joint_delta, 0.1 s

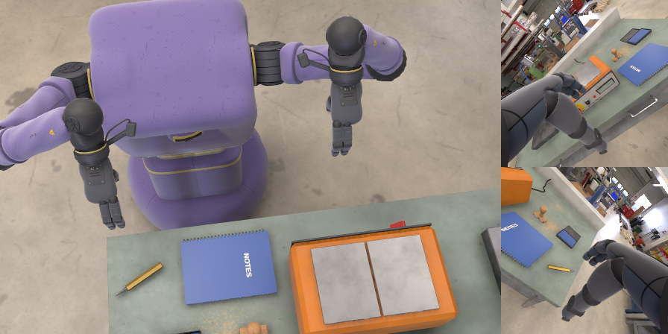R joints 138 28 -65 94 84 -112 64, 541 -131 218, 0 0 -100, 100 0 0, 83, tips 17 -11 104, 26 92 107, 7 92 107. L joints 153 57 -70 96 98 -116 42, 464 336 270, 0 0 -100, -100 0 0, 83, tips 17 11 104, 26 -92 107, 7 -92 107. Torso joints 127. Camera 1004 91 1290, -42 5 -90, 13 99 0

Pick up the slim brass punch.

R498507501504501500498500 L490491497517496509530492t500491501i500509500m500509500
